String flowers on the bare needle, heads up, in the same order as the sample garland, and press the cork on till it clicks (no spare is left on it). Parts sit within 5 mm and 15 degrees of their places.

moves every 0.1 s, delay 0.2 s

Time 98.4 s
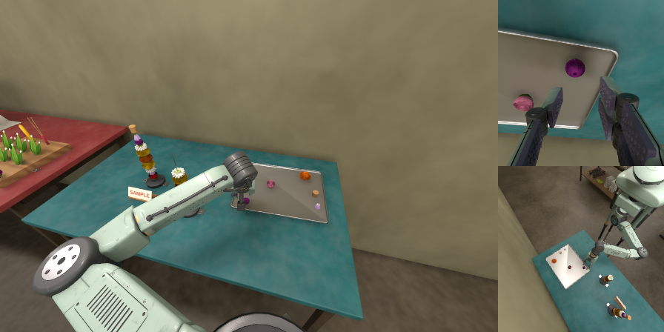C539 R497629370501587550400500502041e425592287 E508539

hold
R500510503500505500500
R501520507500509500500
R500523506500507500500
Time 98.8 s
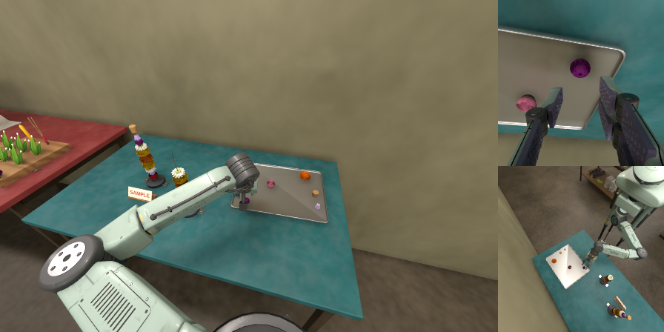C539 R498629371501587550400500503041e425593287 E508539

R500518502
R500513500
R500509500
R500505500
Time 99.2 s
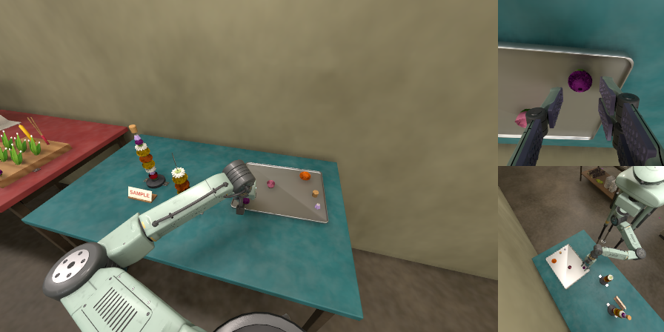C539 R498638372505587549401500511041e425598285 E508539

hold
hold
R500500500500500500482
hold
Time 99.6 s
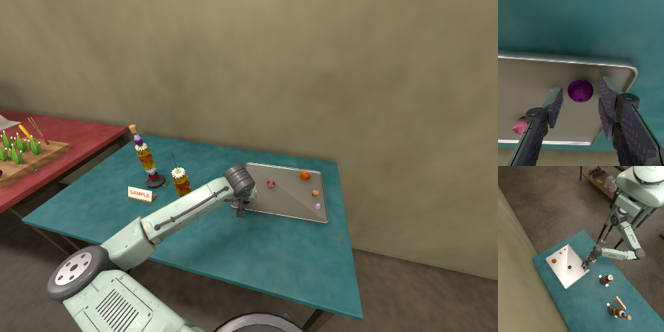C539 R498640373505587550401500511041e426599285 E508539

hold
hold
hold
hold
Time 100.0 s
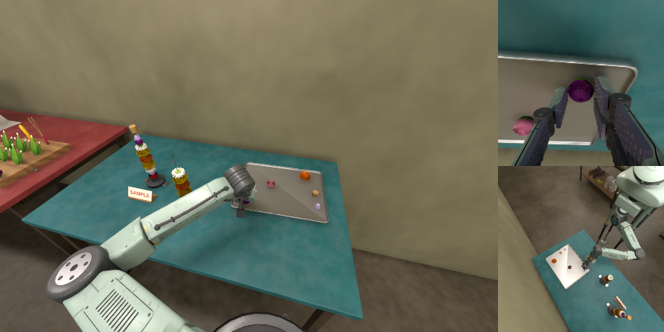C539 R498640373505587550401500511029e426599285 E508539

hold
hold
hold
hold
hold
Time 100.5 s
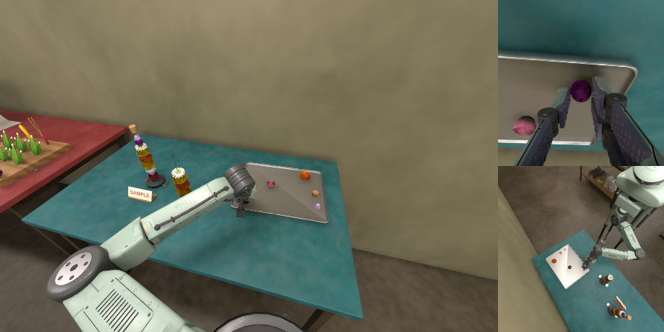C539 R498640373505587550401500511024e426599285 E508539

hold
R499486499e498489501
R497470499e497480502
R491458499500498500500e496478500
R484454498500496500500e495476497
R476454497500494500500e493476491
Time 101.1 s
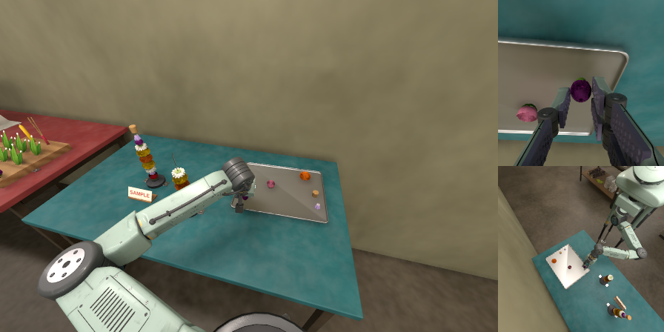C539 R496629372505587550400500509024e424593285 E508539

R471456497500493500500e493477489
R469458497500493500500e492479486
R468459496500493500500e493479486
R468458496500493500500e495478487
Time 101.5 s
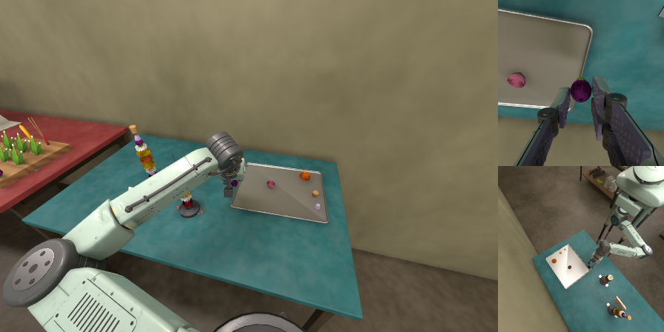C539 R484610370500587550400500500024e421582280 E508539

R469459496500493500500e496479488
R469459497500493500500e498477490
R468458496500492500500
R467458496500492501500
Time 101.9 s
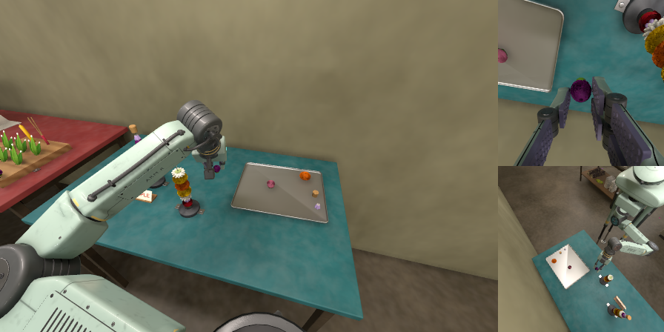C539 R471591369495587550401501489024e419573275 E508539

R466460496500493501500
R463466496500493500500e499483488
R459471495500492500500e498486485
R463484495500493500500e498492487
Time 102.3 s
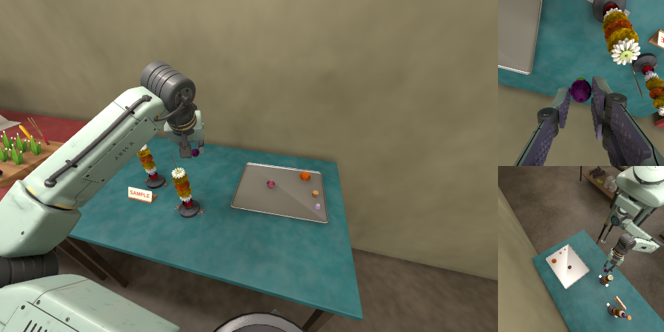C539 R456574366490587549402500479024e419565270 E508539

R472495497500495500500
R484501499500497501500
hold
hold
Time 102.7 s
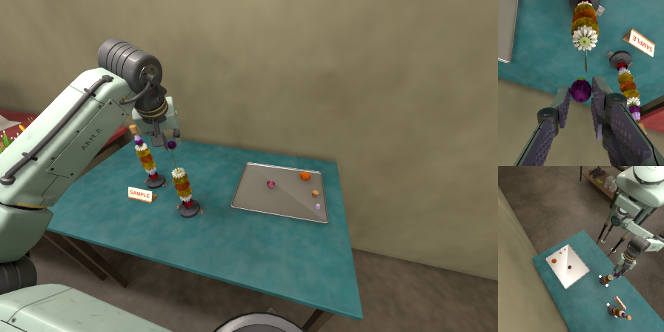C539 R443570365486587548404500471024e418563266 E508539

hold
R501507500
R501514499
R500517500
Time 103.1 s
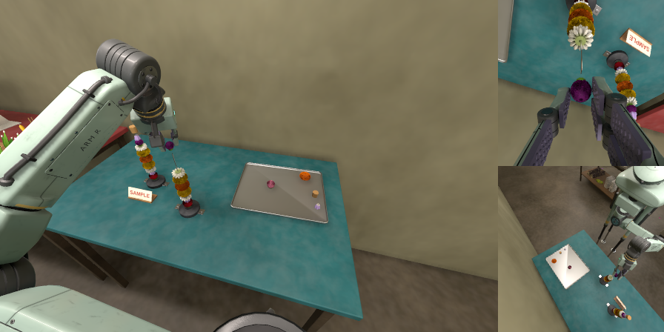C539 R443571365485587548404500471024e418564266 E508539

R500517500
R500525500e497513494
R500533500e496517491
R500532500
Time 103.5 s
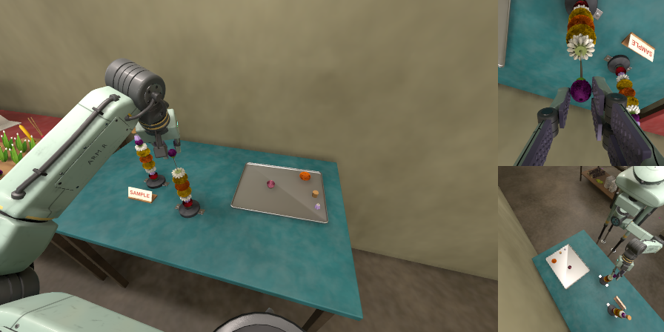C539 R443580365485587548404500471024e417569264 E508539

R500526500
R500515500
R500505499500500500514
hold
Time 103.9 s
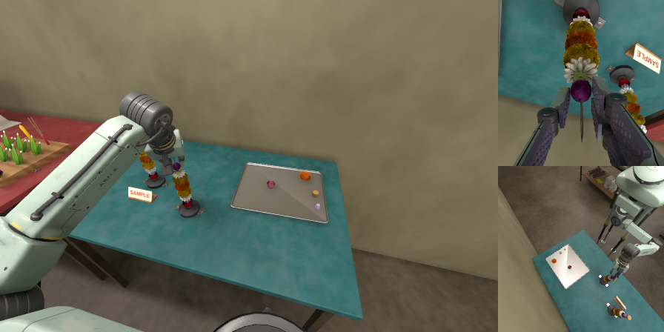C539 R443591365485587548404500471024e416576262 E508539

hold
hold
hold
hold
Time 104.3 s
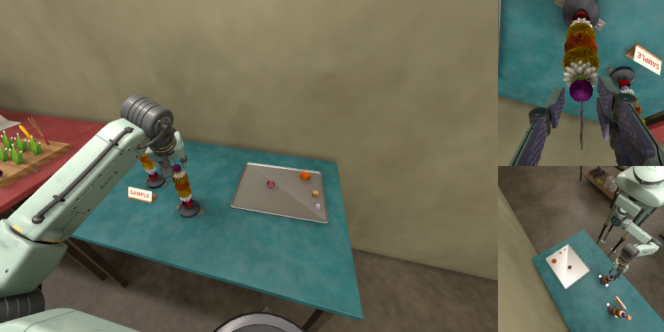C539 R443591364485587548404500471038e416576262 E508539

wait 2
R504499486
R510499472500499500497
R521501468e497500483
R531505475499498500500e499496494
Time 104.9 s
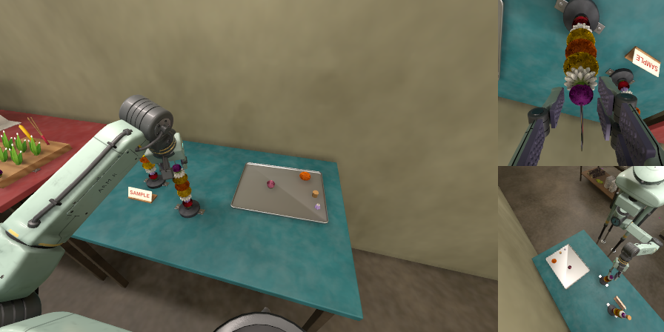C539 R445591358485586548405500470037e415577258 E508539

R541511490499497501500e503491515
R547515506499496501500e507489535
R551516511499496501500e511487545
R550517509499497501500e515487546
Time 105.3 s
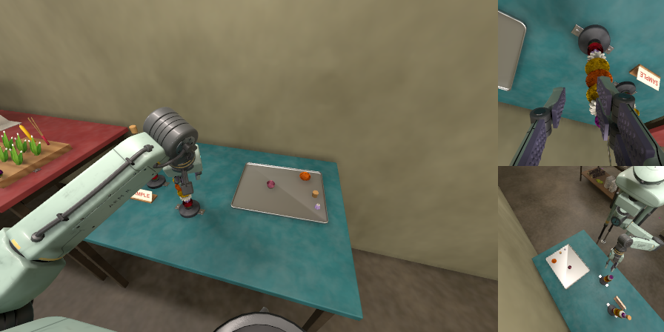C539 R462595354482586547406498466035e416574263 E508539

R551516506499497501500e517479543
R551516505499497501500e521470541
R550516505499497501500e525478544
R550516505499497501500e530490549
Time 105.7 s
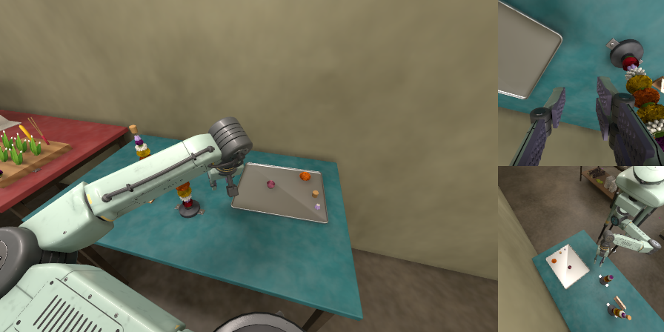C539 R484602357477587544408495461035e423564282 E508539

R551517505499497501500e535484547
R551516504500496501500e540477543
R550515504500496501500e543485542
R550516505499497501500e545496541
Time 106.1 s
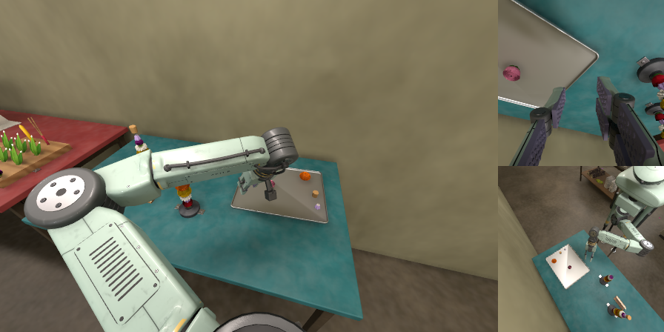C539 R507610360472587542411493456035e439557303 E508539

R552517505499497501500
R552516504499496501500
R552516504499496501500e552509533
R551517505499497501500e554497525
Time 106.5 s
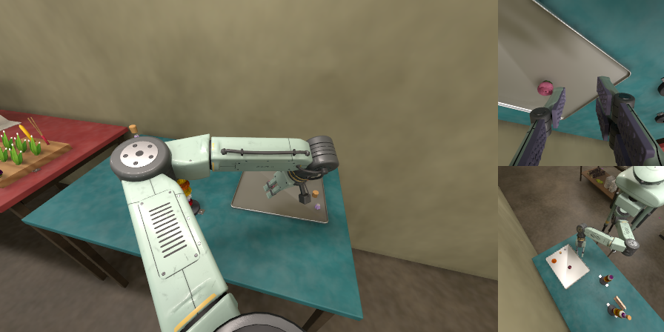C539 R529616362468586539413490451035e460557321 E508539

R550517505500497501500e556492519
R551516505500497501500e556501517
R550516505500497501500e555512515
R548515504499497501500e553515511
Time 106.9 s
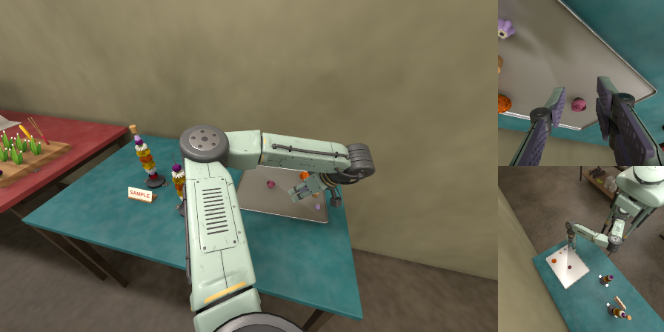C539 R551624365464586536417488446035e485557331 E508539

R540513503499497500500e543512506
R529509503500498500500
R515505502
hold
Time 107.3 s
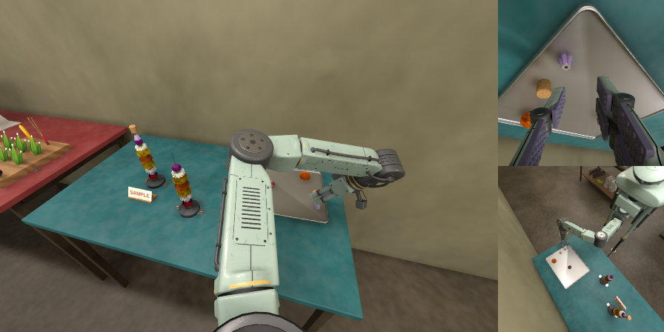C539 R569629366461586533420485442035e504562334 E508539

hold
hold
R498505503500494500500e505495499
R497511505500488500500e511495499
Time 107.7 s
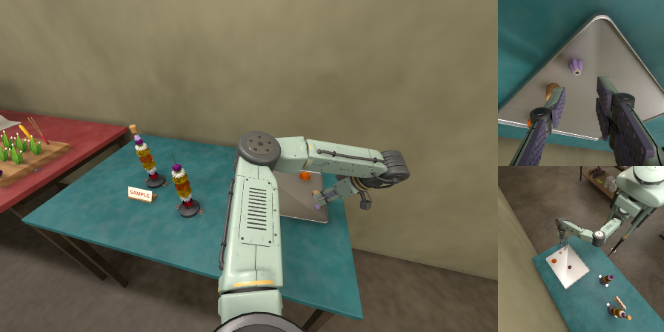C539 R570630366461586534419486443035e505562335 E508539

R497514505500488500500e510501500
R498515503500491500500e506507501
R499515502500495500500
R500515501
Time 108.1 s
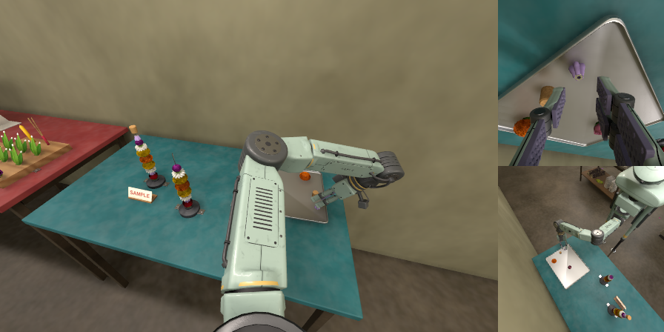C539 R569636368456586527430486430035e509563335 E508539

R500512500
R500508500
R500504500
hold
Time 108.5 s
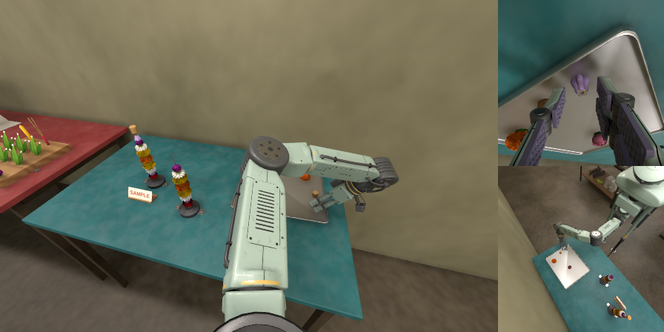C539 R569641368456586526431486429035e510566335 E508539

hold
R500500500500500499480
hold
R500500500500500500500
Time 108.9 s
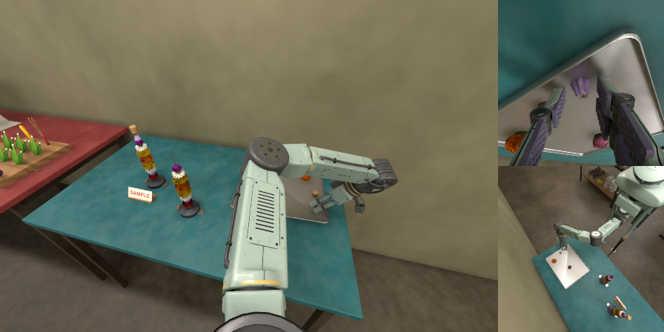C539 R569641368456586526430486429035e510567335 E508539

hold
hold
hold
hold
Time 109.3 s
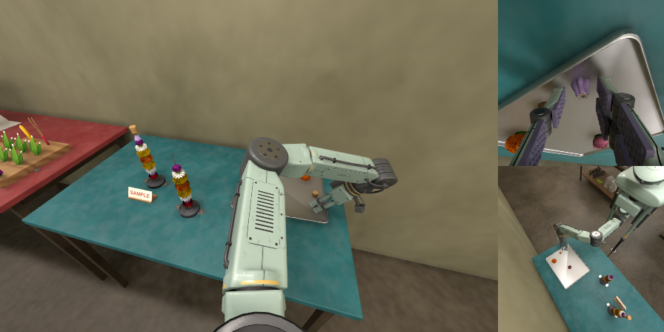C539 R569641368456586526431486429031e510567335 E508539

hold
hold
hold
hold
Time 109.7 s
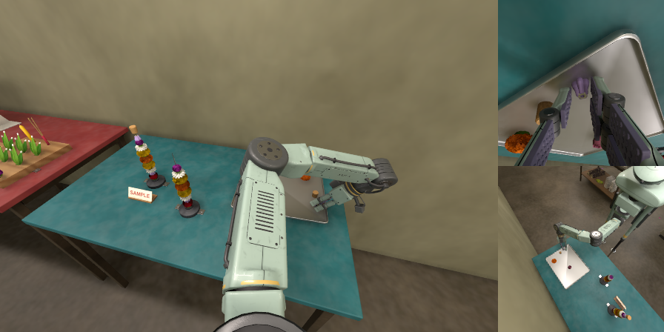C539 R569641368456586526430486429019e510567335 E508539

hold
hold
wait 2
R499486500
R496471500e493482497
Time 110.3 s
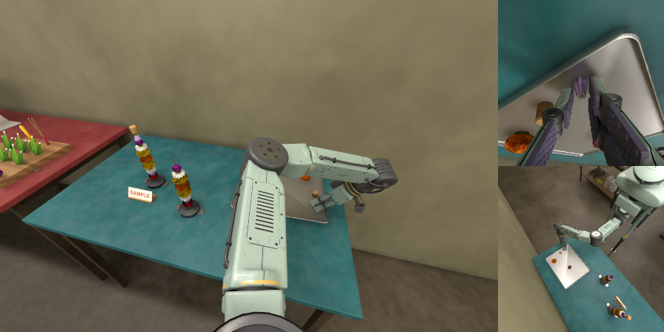C539 R569641368456586526431486429017e510567335 E508539

R485461500501502500500e481473495
R473462499500503499500e468473494
R462466500500504499500
R456472499501505499500
